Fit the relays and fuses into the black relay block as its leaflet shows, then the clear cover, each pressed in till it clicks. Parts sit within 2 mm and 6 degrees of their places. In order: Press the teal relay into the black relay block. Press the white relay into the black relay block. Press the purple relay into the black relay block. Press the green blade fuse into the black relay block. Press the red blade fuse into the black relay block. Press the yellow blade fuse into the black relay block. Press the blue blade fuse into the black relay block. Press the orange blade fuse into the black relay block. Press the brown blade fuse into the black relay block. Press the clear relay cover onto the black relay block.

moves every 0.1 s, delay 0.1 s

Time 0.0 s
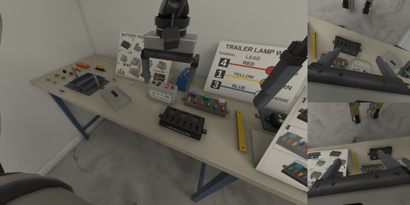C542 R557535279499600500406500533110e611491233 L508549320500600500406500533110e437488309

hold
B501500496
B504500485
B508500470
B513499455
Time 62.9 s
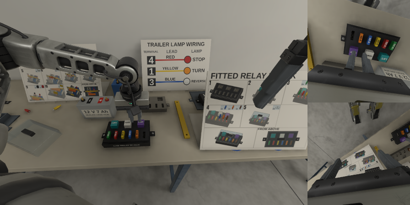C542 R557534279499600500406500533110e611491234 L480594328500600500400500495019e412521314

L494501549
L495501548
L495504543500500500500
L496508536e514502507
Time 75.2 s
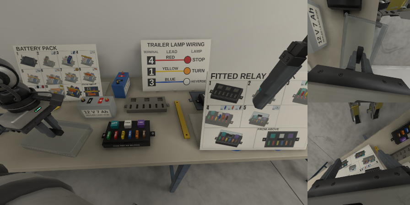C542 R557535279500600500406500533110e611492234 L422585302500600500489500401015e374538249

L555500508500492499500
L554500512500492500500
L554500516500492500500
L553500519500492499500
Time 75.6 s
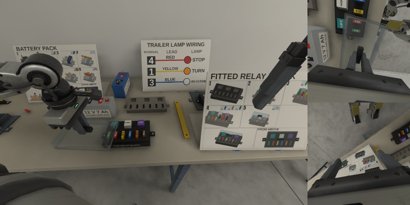C542 R557535279500600500406500533110e611492234 L445586307499600500500500400015e379533278

L552500520
L551501520501498499500
L545503518
L535506515
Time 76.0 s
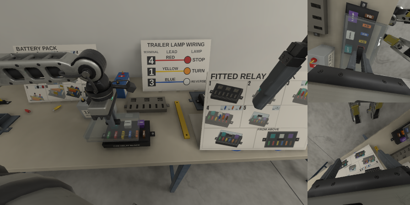C542 R557535279500600500406500533110e611492233 L466586315500600500505500400015e395530302

L519513508e518500516
L506518503500500500500e507502506
L500512500
L499504500
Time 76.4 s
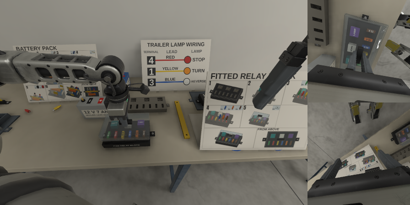C542 R557535279499600500406500533110e611492234 L471592317500600500505500400015e400530307

L500500500
hold
L500500500
L499503500
L499506500
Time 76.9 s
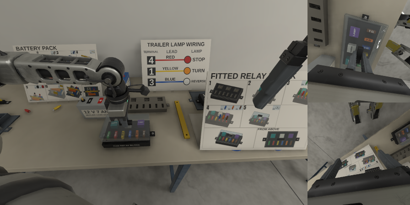C542 R557535279499600500406500533110e611492234 L471593317500600500505500400015e400530307

L499507500
L499508501
L500510500
L500512500
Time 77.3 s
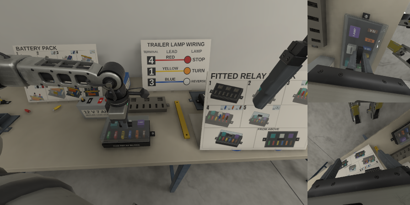C542 R557535279499600500406500533110e611492234 L471596317500600500505500400015e400532307

L500512500
L500515500
L500515500
L500513500
L500506500
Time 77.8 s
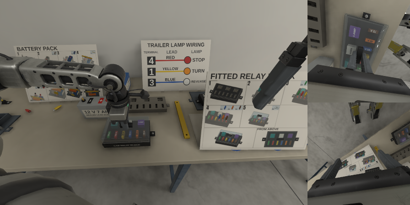C542 R557535280499600500406500533110e611492234 L471597318500600500505500400015e400532307

L500498499
L500497499
hold
hold
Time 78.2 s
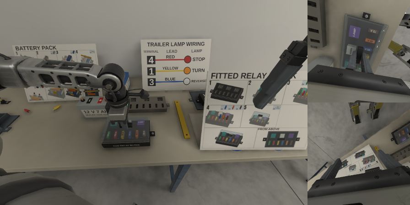C542 R557534279499600500406500533110e611491233 L471596317500600500505500400015e400532306

hold
L500497500500500500521
hold
hold
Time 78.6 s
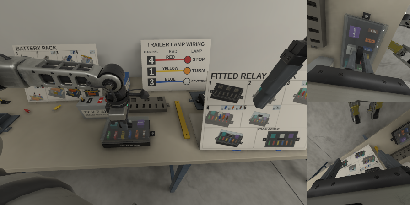C542 R557534279499600500406500533110e611491234 L471596317501600501505500400036e400532306

hold
L500499500
L500489500
L500476500
L500464500
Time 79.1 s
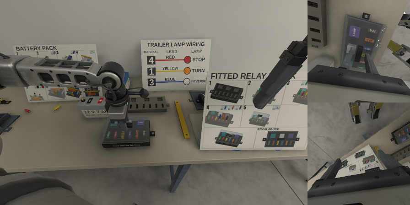C542 R557535279499600500406500533110e611492234 L471592317500600500505500400036e399530306

L500457500
L500461500e501483499
L500470499
L500484499
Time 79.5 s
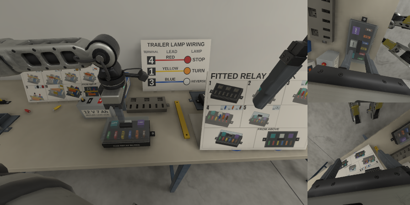C542 R557535279499600500406500533110e611492234 L471576317500600501505501400036e399524306

L500495500
hold
hold
hold
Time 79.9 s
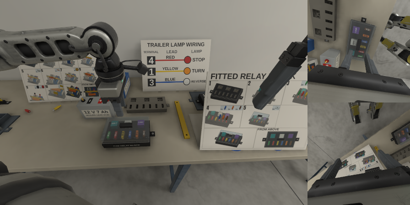C542 R557535279499600500406500533110e611492234 L471573317500600500505500400036e399524306

hold
hold
hold
hold
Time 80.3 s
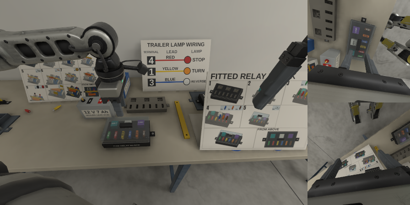C542 R557535279499600500406500533110e611492234 L471573317500600500505500400036e399524306

hold
hold
hold
hold
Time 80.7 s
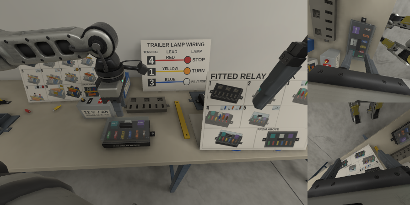C542 R557535279499600500406500533110e611492234 L471573317500600500505500400036e399524306

done
